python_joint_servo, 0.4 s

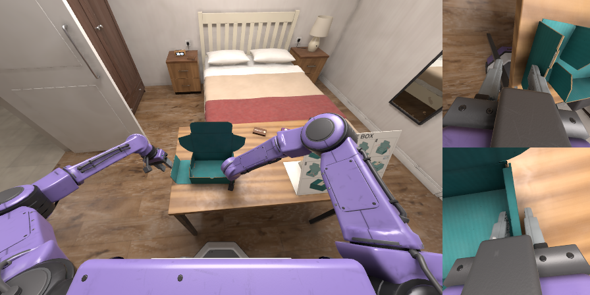R joints 101 5 38 96 -110 -58 127, 531 -65 25, 54 -10 -84, 1 -99 12, 28. L joints 64 59 96 88 -63 -76 45, 514 278 48, 0 -34 -94, 1 -94 34, 45. Torso joints 787. Base. Head 0 52. Camera 122 1 716, 62 0 -79, 0 -100 0
right.servo_j([1.771, 0.080, 0.660, 1.678, -1.912, -1.007, 2.224])
right.gripper.move(0.028)
left.servo_j([1.115, 1.037, 1.671, 1.536, -1.098, -1.319, 0.779])
left.gripper.move(0.045)
torso.move(0.787)
base.move(0.000, 0.000, 0.000)
head.move(-0.001, 0.907)

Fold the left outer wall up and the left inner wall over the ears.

right.servo_j([1.738, 0.070, 0.646, 1.653, -1.961, -1.013, 2.270])
left.servo_j([1.177, 0.881, 1.540, 1.533, -1.385, -1.449, 1.119])
head.move(0.001, 0.907)
